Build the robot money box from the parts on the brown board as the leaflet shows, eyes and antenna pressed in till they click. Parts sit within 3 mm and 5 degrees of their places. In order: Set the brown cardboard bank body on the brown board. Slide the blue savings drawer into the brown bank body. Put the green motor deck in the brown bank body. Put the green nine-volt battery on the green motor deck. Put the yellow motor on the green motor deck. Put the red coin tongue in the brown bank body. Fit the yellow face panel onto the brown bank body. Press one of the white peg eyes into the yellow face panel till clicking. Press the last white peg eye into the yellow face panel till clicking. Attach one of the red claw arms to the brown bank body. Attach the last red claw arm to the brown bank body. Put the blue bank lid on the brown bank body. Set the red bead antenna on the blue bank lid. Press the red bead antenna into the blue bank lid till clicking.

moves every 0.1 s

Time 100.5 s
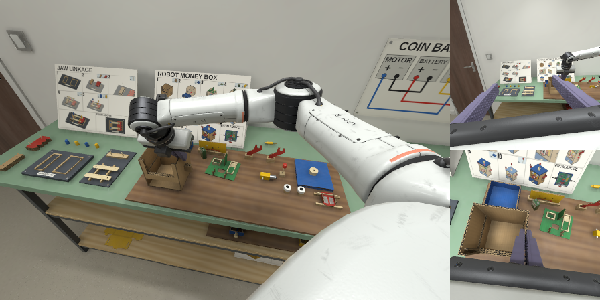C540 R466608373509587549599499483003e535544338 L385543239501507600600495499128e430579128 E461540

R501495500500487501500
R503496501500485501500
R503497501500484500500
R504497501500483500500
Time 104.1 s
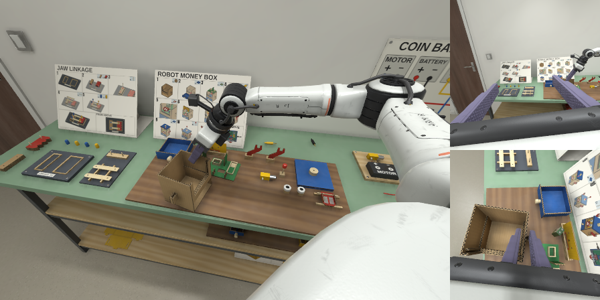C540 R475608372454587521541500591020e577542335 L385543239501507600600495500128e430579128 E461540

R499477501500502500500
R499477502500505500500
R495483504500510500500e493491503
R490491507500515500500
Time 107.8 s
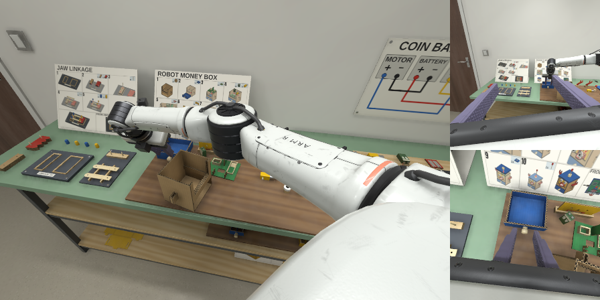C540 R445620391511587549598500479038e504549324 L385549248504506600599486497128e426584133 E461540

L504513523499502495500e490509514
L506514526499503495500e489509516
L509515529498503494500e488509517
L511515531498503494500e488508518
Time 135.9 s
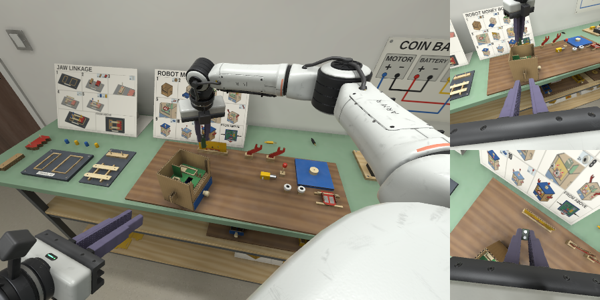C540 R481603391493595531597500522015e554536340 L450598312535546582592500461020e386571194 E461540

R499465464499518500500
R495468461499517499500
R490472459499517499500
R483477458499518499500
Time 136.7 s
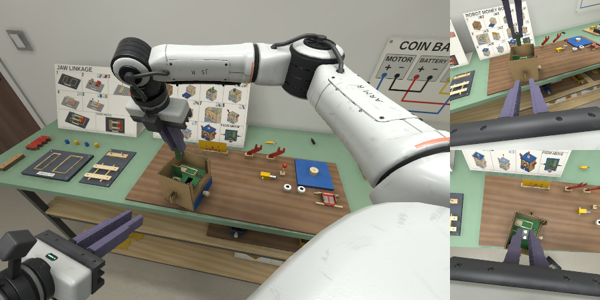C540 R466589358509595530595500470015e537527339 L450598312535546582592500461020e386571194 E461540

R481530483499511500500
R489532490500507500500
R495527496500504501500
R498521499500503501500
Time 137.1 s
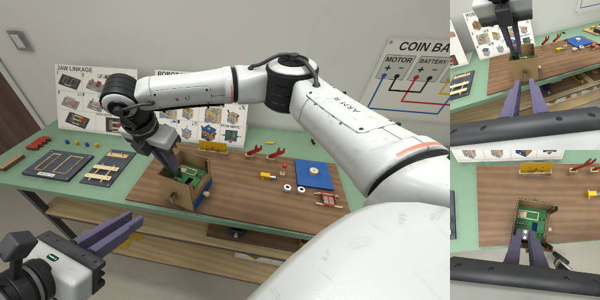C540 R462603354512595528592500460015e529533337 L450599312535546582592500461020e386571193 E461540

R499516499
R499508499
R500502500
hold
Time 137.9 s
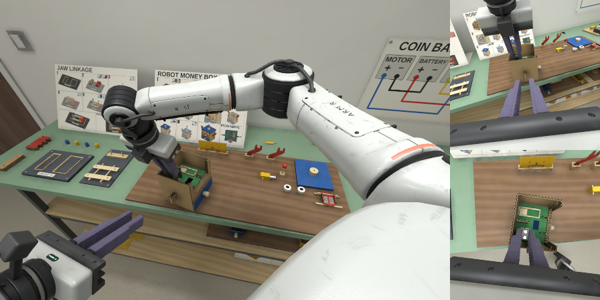C540 R461607353513595528591500460015e528535337 L450599312535546582592500461020e386571193 E461540

R500507499
R500508500
R500508500
R500507500
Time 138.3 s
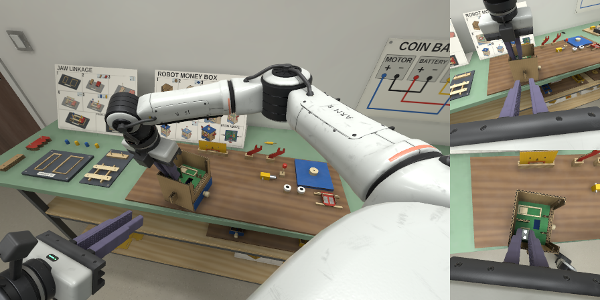C540 R461610353513595528591500460015e527537337 L450599312535546582592500461020e386571193 E461540

R499506500
hold
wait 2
R500500500500500500510
R500500500500500500507
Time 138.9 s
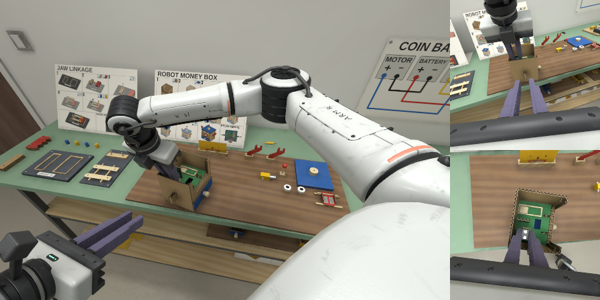C540 R461612353513595528591500460015e527538337 L450599312535546582592500461020e386571193 E461540

hold
hold
hold
hold
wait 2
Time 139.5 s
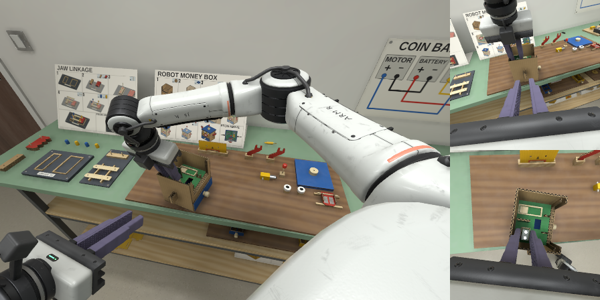C540 R461612353513595528591500460022e527538337 L450599312535546582592500461020e386571193 E461540

R500492500
R501483501
R504478501500502500500
R509478501500504500500
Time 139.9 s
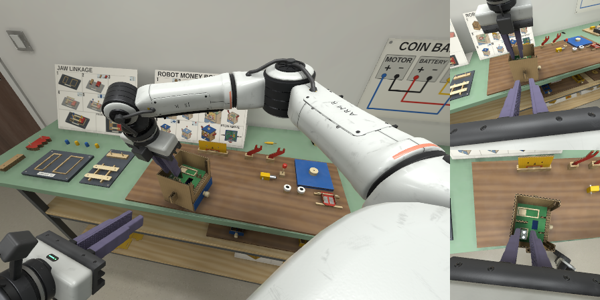C540 R462604353513595528591500458022e528535337 L450599312535546582592500461020e386571193 E461540

R517486499500509501500
R526498494499515501500
R533507493499518501500
R536512494499518501500
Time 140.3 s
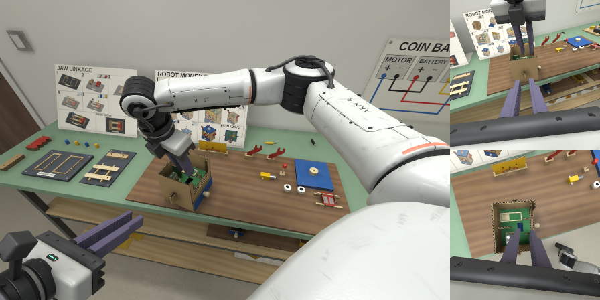C540 R475604351517596524579502438022e537535339 L450599312535546582592500461020e386571193 E461540

R538514495499518501500
R539514498499518501500
R539514501499519500500
R539514503499519500500
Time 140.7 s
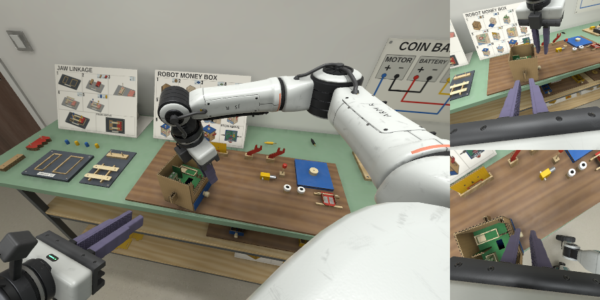C540 R492610351521596517558502418022e551538340 L450599312535546582592500461020e386571193 E461540

R539513506499518501500
R539511509499518501526e535502496
R539510512499518501500e531499495
R539510514499518501500
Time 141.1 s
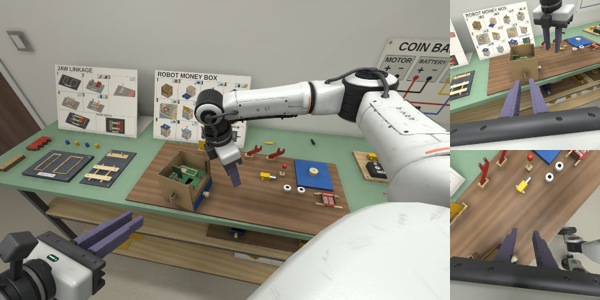C540 R510615355523597510533502406047e566539338 L450599312535546582592500461020e386571193 E461540

R539508517499519501500
R539507520499519501500
R538507523499518501500
R537507525499518501500
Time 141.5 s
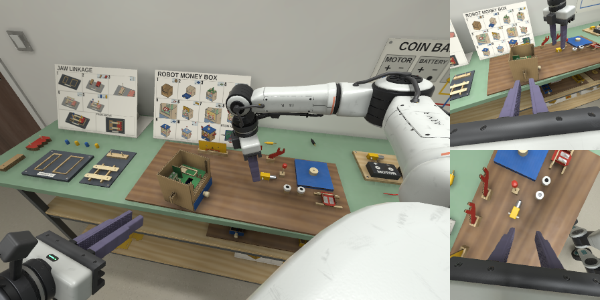C540 R527618364522597501504500400048e579540335 L450599312535546582592500461020e386571193 E461540

R534508525500517501500
R528509523500515501500
R518509515500511501500
R509509508500508500500
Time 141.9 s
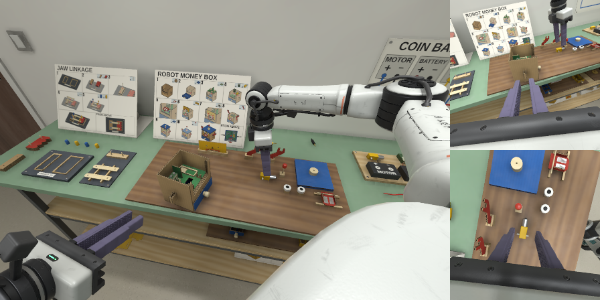C540 R538623372520598496483499401048e584541332 L450599312535546582592500461020e386571193 E461540

R503505503
hold
R500500500
hold
R500501500
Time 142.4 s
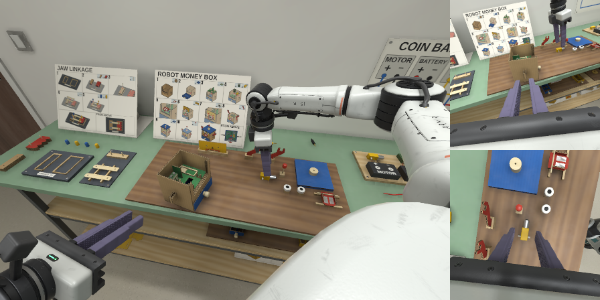C540 R538623373521598496481500402048e583542332 L450599312535546582592500461020e386571193 E461540

R500506499500501500500
R501512499500502500500
R501515499500502500500
R501515500
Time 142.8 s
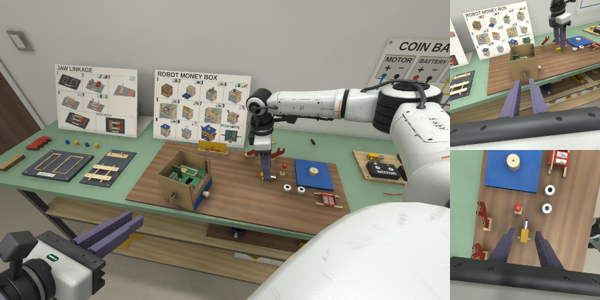C540 R538628373521598495479500402048e583543333 L450599312535546582592500461020e386571193 E461540

R501511500
R500508499
R500505500
R500504500
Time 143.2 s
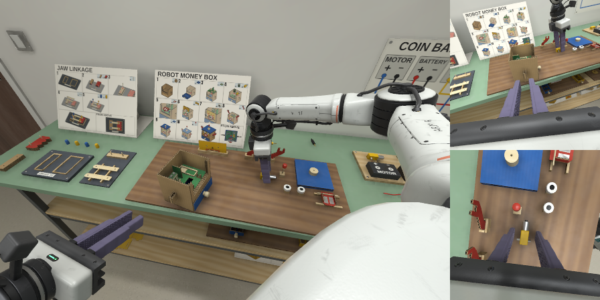C540 R539632373521598495479500402048e582544333 L450599312535546582592500461020e386571193 E461540

R500503500
hold
hold
R500500500500500500460
R500500500500500500460
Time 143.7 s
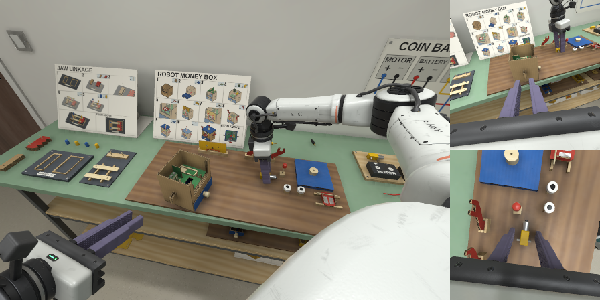C540 R539633373521598495479500402048e582545333 L450599312535546582592500461020e386571193 E461540

R500500500500500500460
R500500500500500500460
hold
hold
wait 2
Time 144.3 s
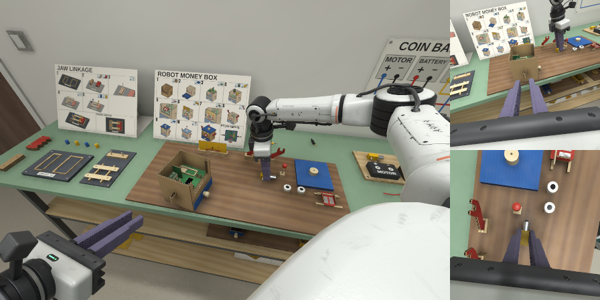C540 R539633373521598495479500402018e582545333 L450599312535546582592500461020e386571193 E461540

R500495500500498500500
R500491500500495500500
R497488499500490500500
R495487498500486500500
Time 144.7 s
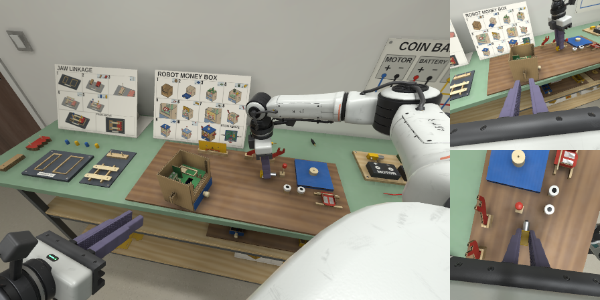C540 R538629372521598498490500400018e583544332 L450599312535546582592500461020e386571193 E461540

R493485498500484499500
R490485496500482499500e499493501
R488485495500482499500e499493501
R487485495499482499500e499493501
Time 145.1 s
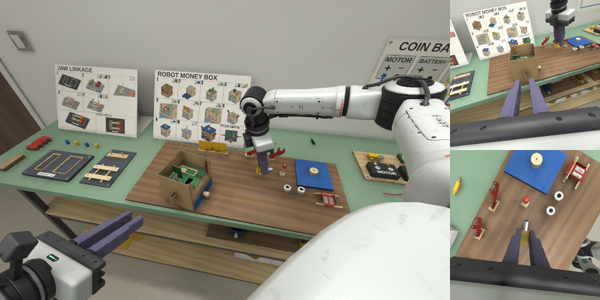C540 R533622371522597504518500402018e583541333 L450599312535546582592500461020e386571193 E461540

R486486494499482499500
R485485494499482499500
R485485494500481500500
R484486494500481500500
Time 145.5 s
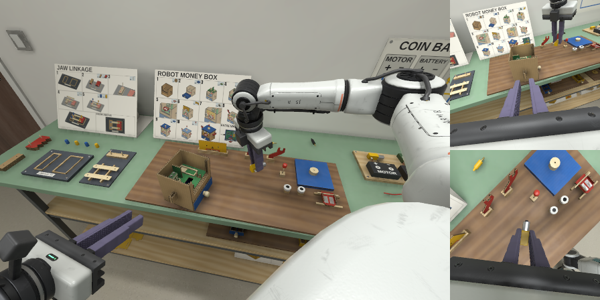C540 R527615368521597510545499411018e582539333 L450598312535546582592500461020e386571194 E461540

R484487495500482499500
R483487495499482499500
R482488494499482500500
R482488494500482500500
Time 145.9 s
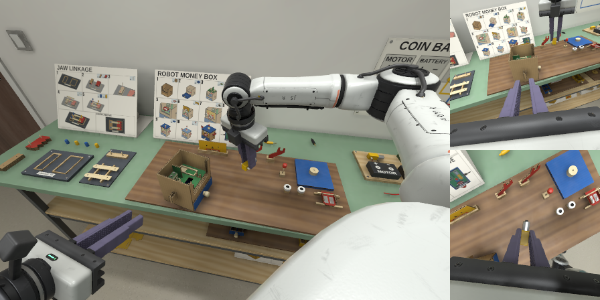C540 R519609365518597515569498427018e579537335 L450598312535546582592500461020e386571193 E461540

R483488495500482499500
R482489495500482499500
R481490495500482500500
R482490496500481500500
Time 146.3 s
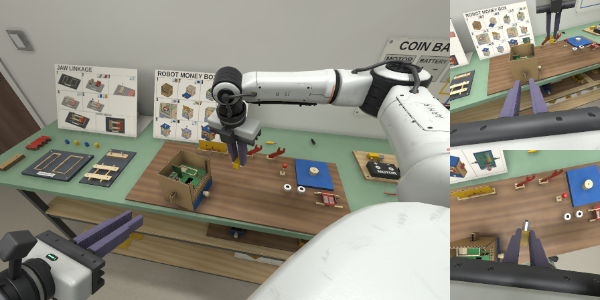C540 R511604363514597520586497450018e575536336 L450598312535546582592500461020e386571193 E461540

R482490496500481500500
R481491496500482500500
R481492497499482499500
R482493497499482499500e489495503
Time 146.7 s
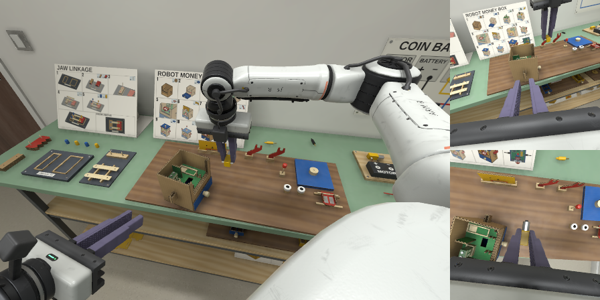C540 R502601362509597522597496477018e571535337 L450599312535546582592500461020e386571193 E461540

R482493498500482500500e491495502
R482494498500482500500e491496502
R482496499500482500500e491498502
R481496500500481500500e491498502
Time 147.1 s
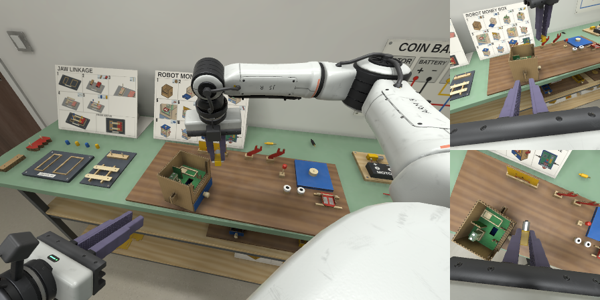C540 R494599361503597524600495505018e567534338 L450600312535546582592500461020e386571193 E461540

R482498500500481500500e493497501
R483498500500482500500e493497501
R483498501500482499500e490502502
R483500501500482500500e490502502
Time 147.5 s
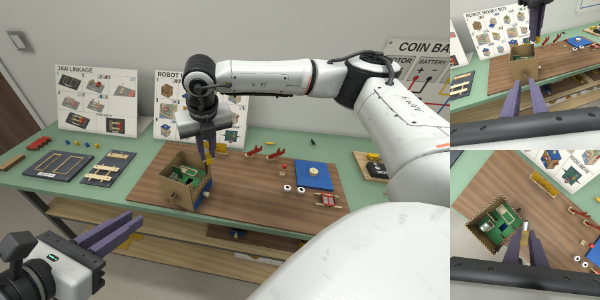C540 R486598361498597524594494534018e563533339 L450599312535546582592500461020e386571193 E461540

R483503501500482500500e492500501
R483503503500482500500
R483504503500481500500
R484505504500481500500
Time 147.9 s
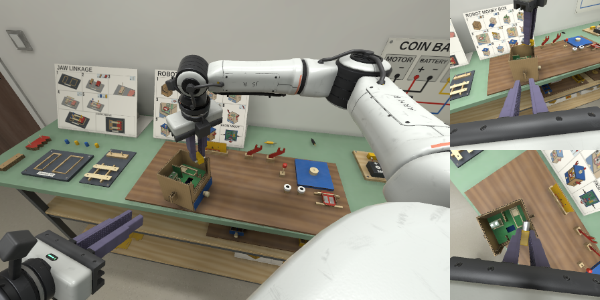C540 R479599363491597522580494559018e560533340 L450598312535546582592500461020e386571194 E461540

R485508504500482500500
R485510504500482500500
R487512504500482500500
R488514504500482500500
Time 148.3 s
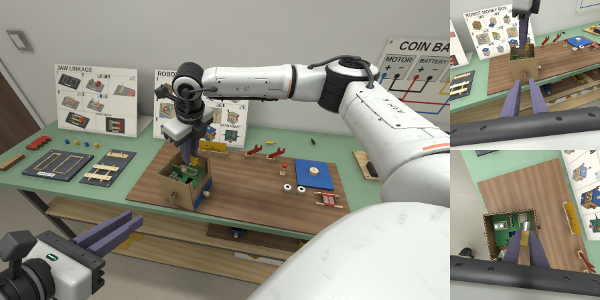C540 R472604365486597518561494579018e556535340 L450598312535546582592500461020e386571193 E461540

R490517503500482500500
R493517502501484499500
R496515502501489500500
R498511501500493500500
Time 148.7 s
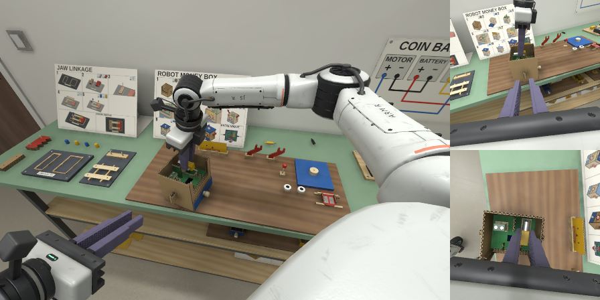C540 R470611366483597515543493590018e554539340 L450598312535546582592500461020e386571193 E461540

R500506500500496500500
hold
hold
R501501502
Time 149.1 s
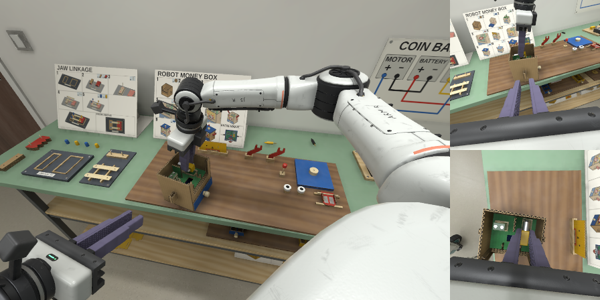C540 R470612366483597515540493591018e554539340 L450598312535546582592500461020e386571194 E461540

R502503504
R501505502
R500506500
R500506500
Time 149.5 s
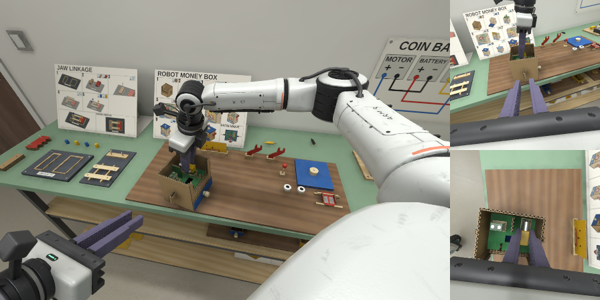C540 R470614366483597515541493591018e554540340 L450598312535546582592500461020e386571193 E461540

R500506500
R500505500
R500504501
hold
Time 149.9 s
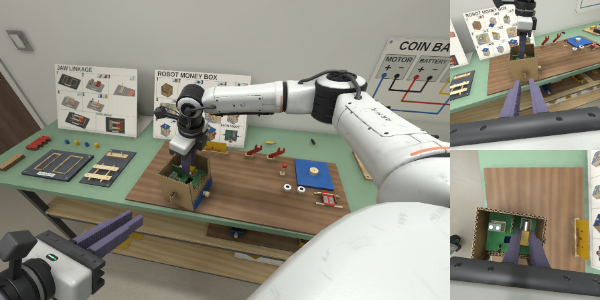C540 R470616367483597515541493591018e554541340 L450598312535546582592500461020e386571193 E461540

R500501500
hold
hold
R500500500500500500510
R500499500500500500504
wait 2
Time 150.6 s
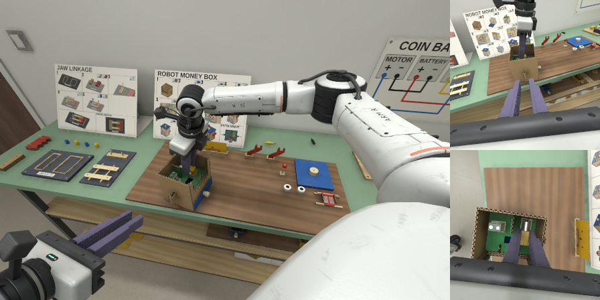C540 R470616366483597515541493591021e554541340 L450598312535546582592500461020e386571193 E461540

R500500500
hold
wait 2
R500492499
R500483498
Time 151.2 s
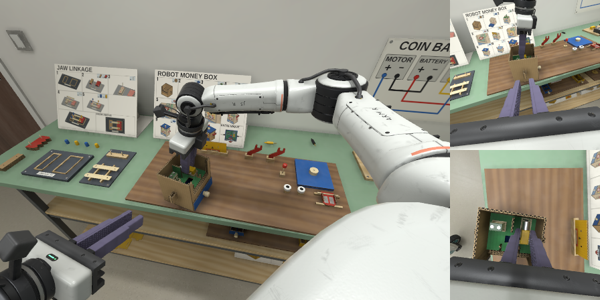C540 R470614366483597515541493591022e554541340 L450598312535546582592500461020e386571193 E461540

R499476497
R500473496
R504473496500502500500
R511476495500505500500e510486499
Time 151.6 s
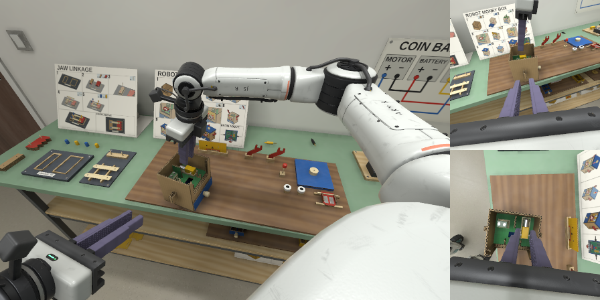C540 R471602364483597516543493590022e556536340 L450598312535546582592500461020e386571193 E461540

R525483493500509501500
R539492492500513501500
R547501493500515501500
R549506494500516501500
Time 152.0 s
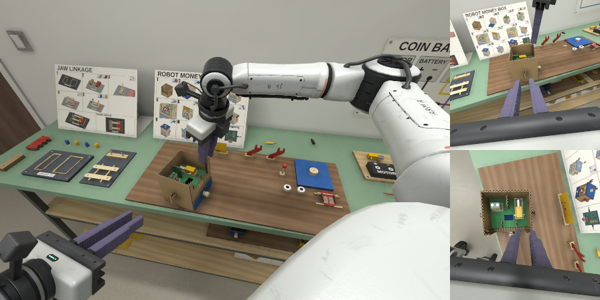C540 R489600361485597520560493580022e571534337 L450599312535546582592500461020e386571193 E461540

R550511493500517501500
R550514494501517501500
R550516494500518501500
R549516494500518501500
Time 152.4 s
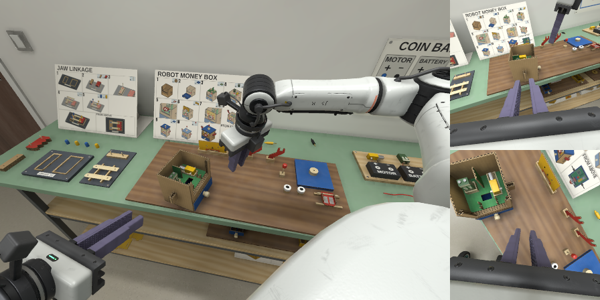C540 R511606358488596525580494560022e590537329 L450599312535546582592500461020e386571193 E461540

R549517494500518500500
R549517495500518500500
R549517494500518501500
R549517494501518501540
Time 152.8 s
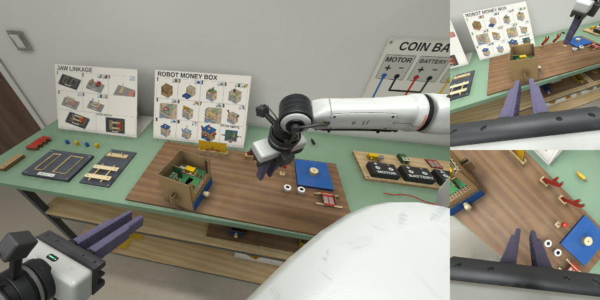C540 R533614356494596528593495535022e606537316 L450599312535546582592500461020e386571193 E461540

R549515494501518501540
R549514493501518501540e526497465
R550512492501517501540e525498462
R551510491500517501540e523498460
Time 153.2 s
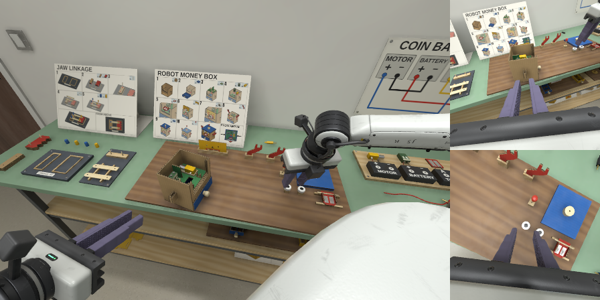C540 R556619352500595530600497509049e618536300 L450598312535546582592500461020e386571193 E461540

R551508490500518501525
R550506490501517501500
R548503489501516501500
R544502490500515501500
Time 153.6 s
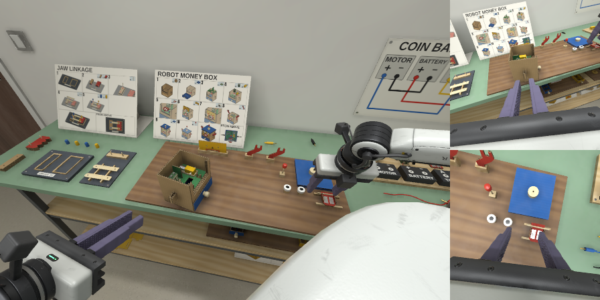C540 R577622347506595530598500482063e625533281 L450599312535546582592500461020e386571193 E461540

R530504493500511500500
R515505496500507500500
R506504498500504500500
hold
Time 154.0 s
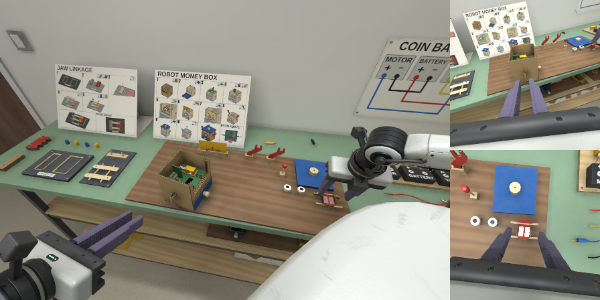C540 R584624346508595530596500473063e627532275 L450599312535546582592500461020e386571193 E461540

hold
hold
R499504500500497500500
R499509501500495500500
R500513502500496500500e500504503
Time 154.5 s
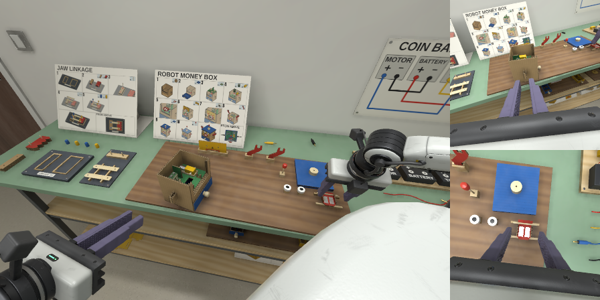C540 R584625346507595530597500477063e626532275 L450599312535546582592500461020e386571193 E461540

R500515502500497500500
R499513502
R500510501
R500507501
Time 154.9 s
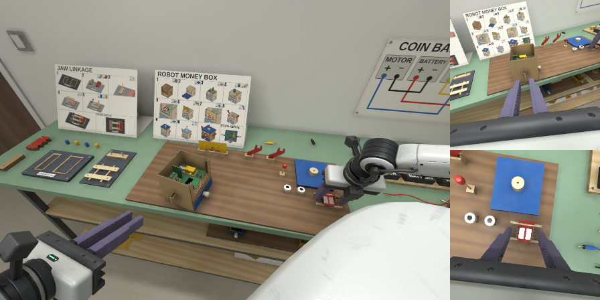C540 R584631347506595530598500479063e626534278 L450599312535546582592500461020e386571193 E461540

R500504500
R500502500
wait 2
R500500500500500500460
R500500500500500500460
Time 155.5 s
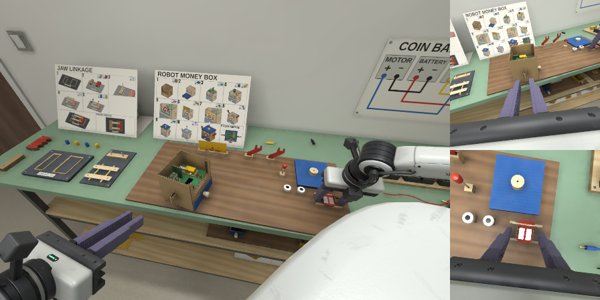C540 R584633347506595530598500479063e626534278 L450599312535546582592500461020e386571193 E461540

R500500500500500500460
hold
R500500500500500500460
R500500500500500500461
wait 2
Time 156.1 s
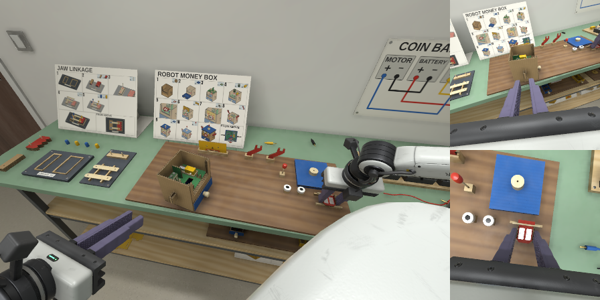C540 R584633347506595530598500479039e626534278 L450599312535546582592500461020e386571193 E461540

R500494500500499500500
R497488501500497500500
R488485506500493501500
R478484511499489501500
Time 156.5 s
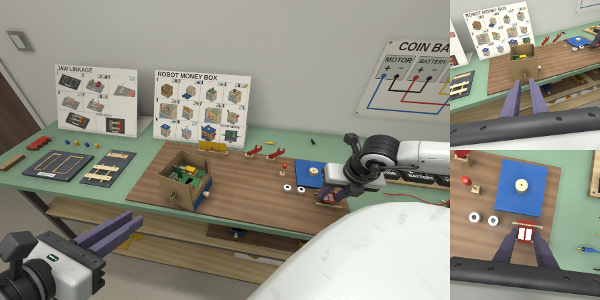C540 R581628348504595531599501485039e626533278 L450599312535546582592500461020e386571194 E461540

R467484515499486501500
R458484517499484502500e492506528
R454485516499482502500e490508530
R453485514499482502500e488507531
